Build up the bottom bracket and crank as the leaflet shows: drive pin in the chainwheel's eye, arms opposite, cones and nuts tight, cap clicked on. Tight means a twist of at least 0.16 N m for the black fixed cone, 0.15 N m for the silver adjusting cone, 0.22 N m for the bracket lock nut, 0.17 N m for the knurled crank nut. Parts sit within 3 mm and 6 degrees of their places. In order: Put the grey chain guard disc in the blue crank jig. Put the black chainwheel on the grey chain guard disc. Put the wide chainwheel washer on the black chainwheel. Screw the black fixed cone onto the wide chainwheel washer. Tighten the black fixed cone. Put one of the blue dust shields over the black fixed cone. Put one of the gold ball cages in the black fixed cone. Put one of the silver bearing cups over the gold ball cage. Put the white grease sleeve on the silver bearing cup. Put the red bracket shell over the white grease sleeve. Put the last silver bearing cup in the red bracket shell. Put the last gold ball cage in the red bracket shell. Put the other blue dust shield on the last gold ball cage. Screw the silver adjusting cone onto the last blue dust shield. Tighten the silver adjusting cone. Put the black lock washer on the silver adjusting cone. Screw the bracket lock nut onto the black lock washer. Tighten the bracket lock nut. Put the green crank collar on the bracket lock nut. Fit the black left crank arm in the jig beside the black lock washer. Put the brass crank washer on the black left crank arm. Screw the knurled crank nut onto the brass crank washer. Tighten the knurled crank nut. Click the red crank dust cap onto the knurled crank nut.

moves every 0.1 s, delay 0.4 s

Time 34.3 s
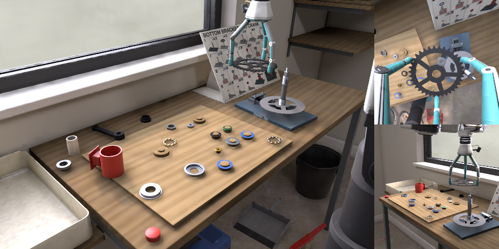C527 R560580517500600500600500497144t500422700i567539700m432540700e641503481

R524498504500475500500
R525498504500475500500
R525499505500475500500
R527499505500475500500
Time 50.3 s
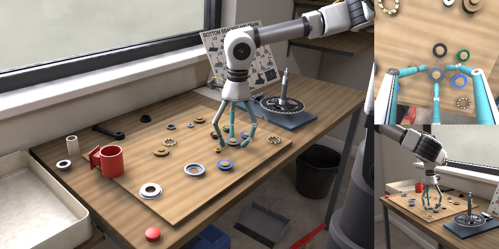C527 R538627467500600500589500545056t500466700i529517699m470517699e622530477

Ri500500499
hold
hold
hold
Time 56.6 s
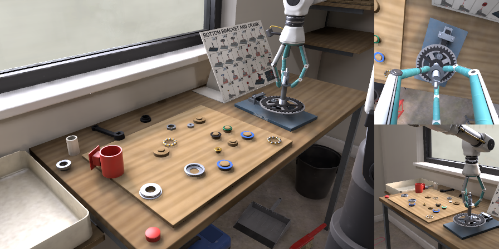C527 R591602524500600500589500545040t500473699i523512699m478512699e656496473

hold
hold
R500498499
hold
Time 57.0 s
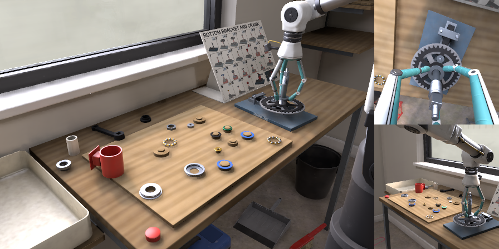C527 R591613524500600500589500545040t500473699i523512699m478512699e654501474

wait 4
R500499498500506500500
R500500498500512500500
R500501498500518500500t500509498
R500501498500519500500
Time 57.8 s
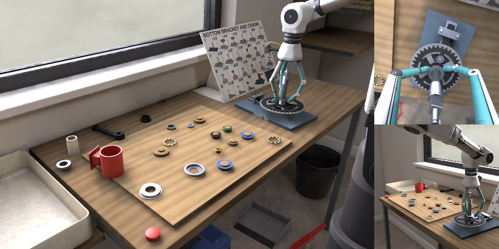C527 R591614525500600500589500545040t500473699i523512699m478512699e654501475

R500501498500520500500
R500501498500519500500
R500501498500520500500
R500501498500519500500
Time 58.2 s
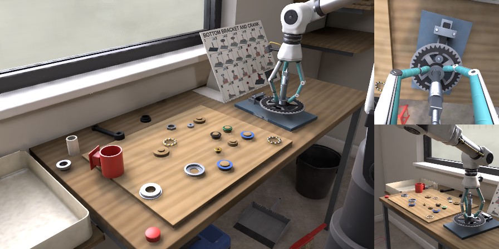C527 R591614524500600500595500533040t500473699i523512699m478512699e654501475

R500502498500513500500
R500503498500507500500
R500503498
R500503499
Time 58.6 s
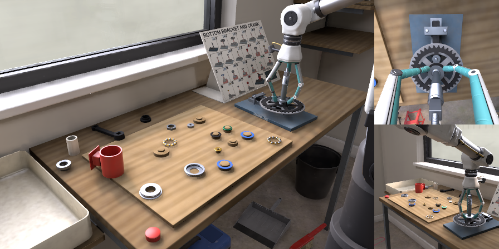C527 R591615524500600500599500511040t500473699i523512699m478512699e653502475

hold
hold
hold
Rt500504499i496497499m503497499
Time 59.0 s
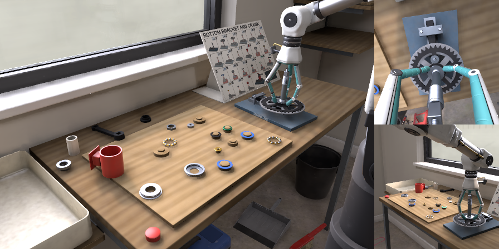C527 R591617524500600500600500502040t500473699i523512699m478512699e653502475

Rt500499500i500500501m500500501
R500499498i501500500m499501500
Rt500499500i502501500m499501500
Rt500498500i502501500m498501500
Rt500497500i503501500m498501500
Rt500496500i506503500m495503500
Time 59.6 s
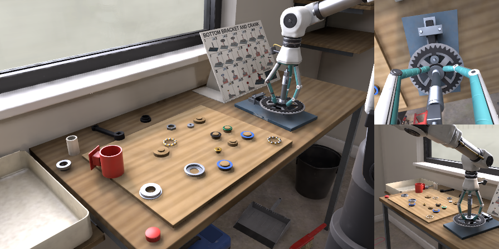C527 R591617524500600500600500502041t500472699i523512699m477512699e653503475

Ri506504501
Ri506505501
hold
R500494499i504504501
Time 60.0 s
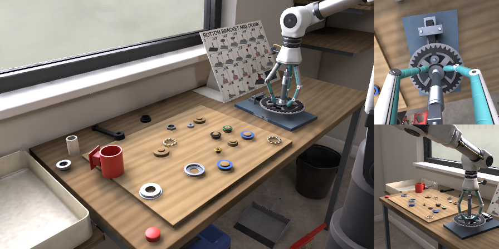C527 R591617524500600500600500502045t500470699i525513699m475514699e653503475

R500486499
R500472499i500501500
R500458498i497498500
R499446498
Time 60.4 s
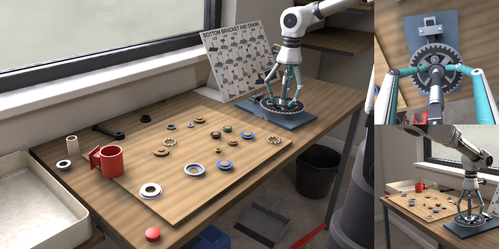C527 R591617524500600500600500502054t500467700i530517699m471516699e653503475

R499440498i498498500
R500439498
R500440498
R501448498
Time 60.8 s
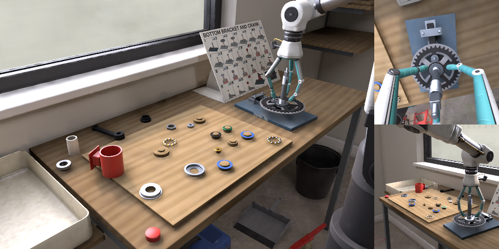C527 R591610524500600500600500502056t500467700i531519700m471516699e655499474

R500459499
R500473498
hold
R500493498
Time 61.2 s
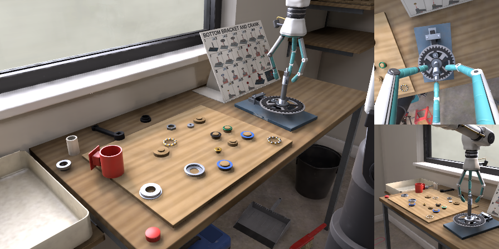C527 R591591524500600500600500502054t500467700i529517700m471516699e659491472

hold
hold
hold
hold
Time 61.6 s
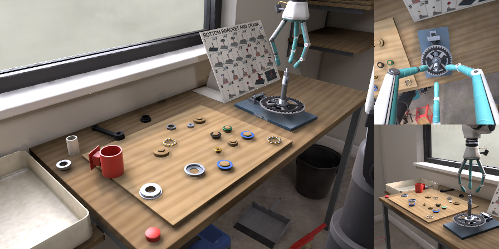C527 R590581524500600500600500502054t500467700i529517700m471516699e660488471

R503499498 B501500501
R508499498500501500500 B501501504
R513499498500502500500 B502502507
R519498497 B504503510
R524498496501503500500e513488491 B505503513
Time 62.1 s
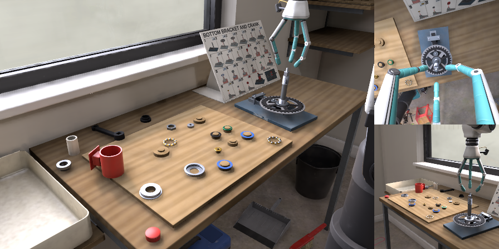C527 R591580524500600500600500502054t500467700i529517700m471516699e660488471

R529498496500504500500e515483488 B505504515
R535498496500505500500e517481486 B506504517
R541498496500505500500e517478485 B507505519
R543499496500505500500 B508505521
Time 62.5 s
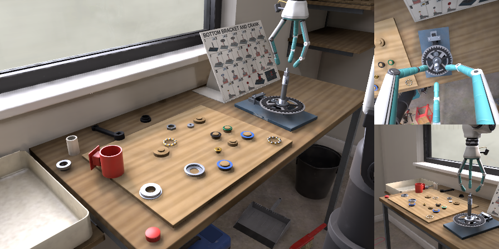C527 R590580524500600500600500502054t500467700i529517700m471516699e659486471

R545499496500505500500 B508506522
R548498495500506500500 B508506523
R550498495500506500500 B508506523
R551498495500506500500 B509506524
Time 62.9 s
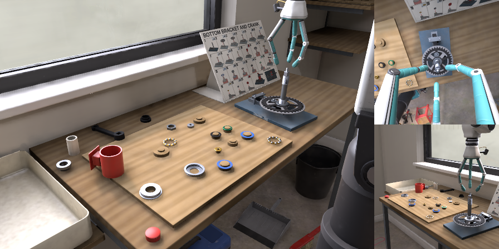C527 R589580524500600500600500502054t500467700i529517700m471516699e655479471

R551498495500506500500 B509506524
R549499496500506500500 B508506523
R548498495500506500500 B508505522
R546498495500505500500e517493483 B508505521
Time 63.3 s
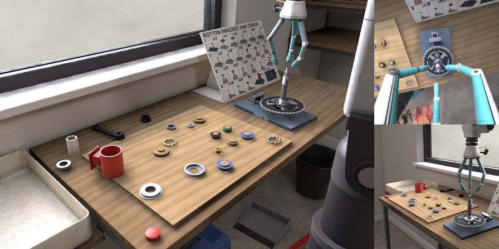C527 R589580524500600500600500502054t500467700i529517700m471516699e649470469

R542498496500505500500e516494484 B507505519
R537499497500505500500 B506504517
R534499497500504500500 B505504515
R529499497500504500500 B505503513
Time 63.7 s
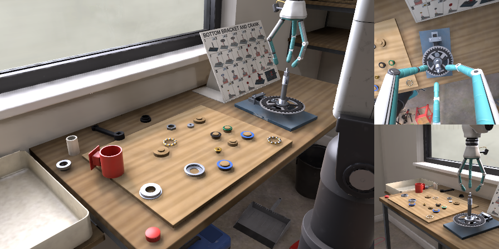C527 R588580524500600500600500503054t500467700i529517700m471516699e643463467

R523499498 B504503510
R517498497500502500500 B503502507
R511499498 B501501504
hold
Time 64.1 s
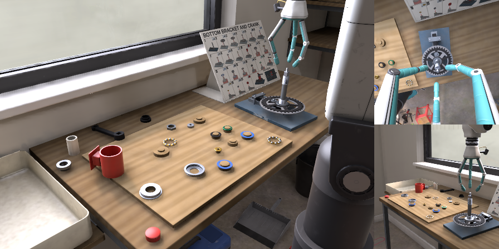C527 R589580524500600500600500502054t500467700i529517700m471516699e639460465

R502499499
hold
hold
hold
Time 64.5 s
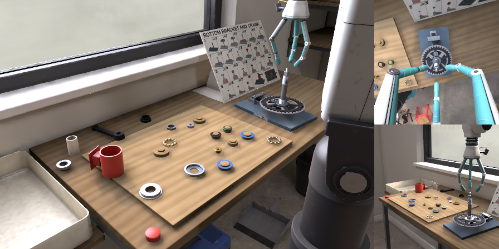C527 R591580524500600500600500502054t500467700i529517700m471516699e637458464

R493491497t500501500i498499500m501500500
R484486496500498500500t500507499i490494498m509495498
R467487495500491500500t500501500i498499500m502499500
R453495493500484499500t500499500
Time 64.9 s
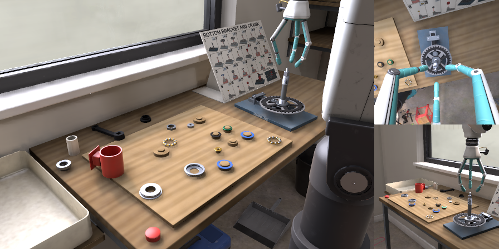C527 R591580524500600500600500502054t500467700i529517700m471516699e637458463

R445504492500479499500
R445510492500477500500
R449513492500476500500
R454514493500475500500
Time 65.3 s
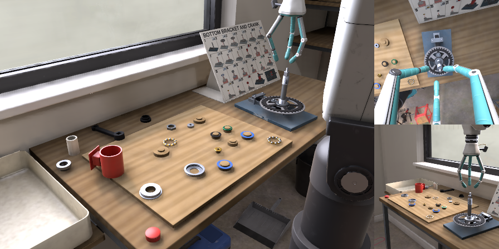C527 R585577524500600500600500507045t500470699i524514699m475514699e636457464

R457514493501475500500
R459514494501475501500
R461513493500475501500
R463512493500475500500
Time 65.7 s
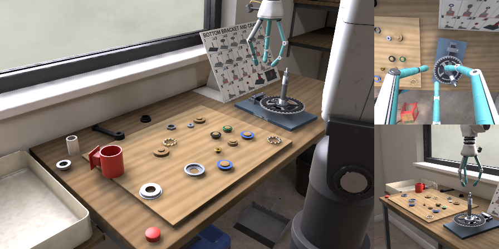C527 R567580522500600500595500533049t500468699i527515700m473515699e629463471

R463511494500475500500
R463511494500476500500
R464510494500476500500
R464510494501475500500
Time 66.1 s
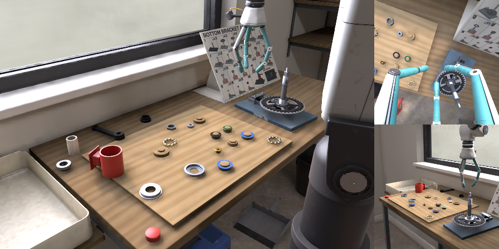C527 R554585520500600500581500558049t500468699i527515700m473515699e623470478

R465510493501475500500
R465510494501475501500
R465510494500475500500
R465510494500475500500
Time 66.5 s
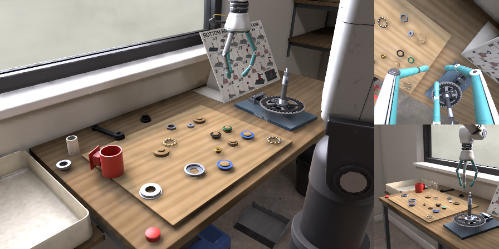C527 R542589519500600499562500579049t500468699i527515700m473515699e616479483

R464510493500475500500
R463510493500475500500
R463510494501476501500
R462511493500476501500
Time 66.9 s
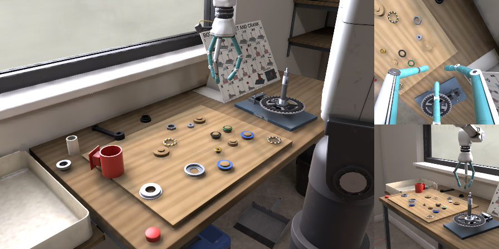C527 R530593518500600500537500593049t500468699i527515700m473515699e609487487

R461511494501475500500
R459512493500475500500e463525503
R456512493501475500500
R453514492501475500500
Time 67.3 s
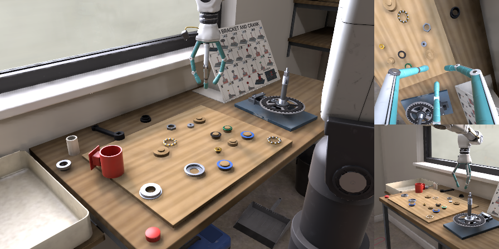C527 R518597516500600500509500600049t500468699i527515700m473515699e600497489

R448515492501475500500
R444517491500477500500
R439519490500482501500
R436522490501488501500
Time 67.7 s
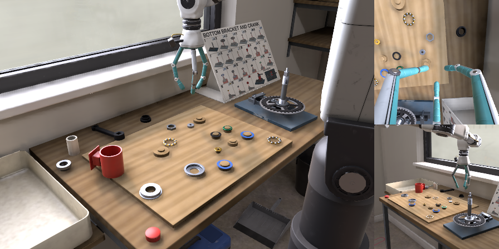C527 R504602515500600499481501598050t500468699i527515700m473515699e588505490

R440525490
R447527491
R464528493
R479526496
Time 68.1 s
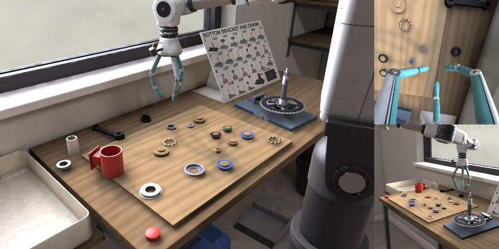C527 R485608513500600499457501590050t500468699i527515700m473515699e571514489

R492517498
hold
R500502499
R501499498500500500500
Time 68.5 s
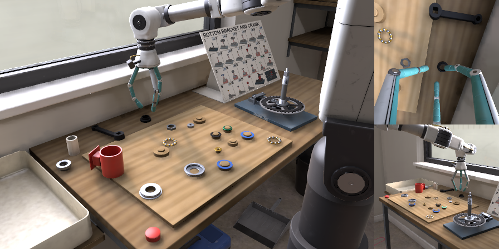C527 R468617511500600500454501589050t500468699i527515700m473515699e552521484

R501499498
hold
hold
R496503502
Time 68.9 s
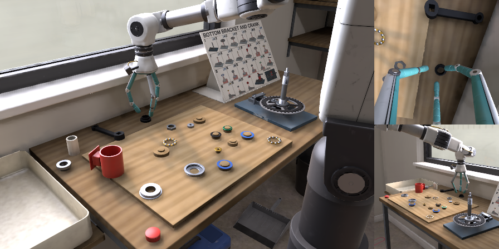C527 R467621511500600500454500589050t500468699i527515700m473515699e548523482

R492508506
R491513507
R494515505
R498516501
R501515499
